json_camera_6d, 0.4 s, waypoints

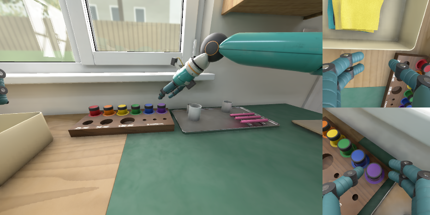R 20 -54 462, -55 48 69, 64 -29 71, 42, tips 0 -30 146, 12 29 147, -12 29 147. L -329 -4 196, -3 85 53, -20 -52 83, 42, tips 0 30 145, 12 -29 147, -12 -29 147. Base. Head -12 22. Camera 233, 0 -93 -37
{"right": {"position": [0.020, -0.054, 0.462], "rotation": [-0.544, -0.827, 0.144, 0.636, -0.294, 0.713], "gripper": 0.042, "thumb": [0.000, -0.030, 0.146], "index": [0.012, 0.029, 0.147], "middle": [-0.012, 0.029, 0.147]}, "left": {"position": [-0.329, -0.004, 0.196], "rotation": [-0.979, 0.084, -0.187, -0.203, -0.523, 0.828], "gripper": 0.042, "thumb": [0.000, 0.030, 0.145], "index": [0.012, -0.029, 0.147], "middle": [-0.012, -0.029, 0.147]}, "base": [0.000, 0.000, 0.000], "head": [-0.209, 0.383]}

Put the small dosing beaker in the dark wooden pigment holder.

{"right": {"position": [0.089, -0.067, 0.479], "rotation": [-0.292, -0.899, 0.328, 0.910, -0.156, 0.383], "gripper": 0.042, "thumb": [0.000, -0.030, 0.146], "index": [0.012, 0.029, 0.147], "middle": [-0.012, 0.029, 0.147]}, "left": {"position": [-0.329, -0.004, 0.196], "rotation": [-0.979, 0.084, -0.187, -0.203, -0.524, 0.828], "gripper": 0.042, "thumb": [0.000, 0.030, 0.145], "index": [0.012, -0.030, 0.147], "middle": [-0.012, -0.029, 0.147]}, "base": [0.000, 0.000, 0.000], "head": [-0.209, 0.385]}
